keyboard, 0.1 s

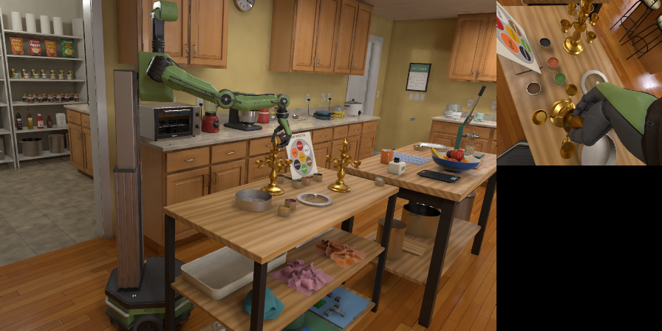R 169 370 1856, -52 85 11, 83 53 -16, 27, tips 16 24 124, 24 64 126, 6 67 126, -10 43 56. Base. Camera 640, 1 26 97, 100 -5 0

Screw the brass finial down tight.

> a1 e8 j1 x15
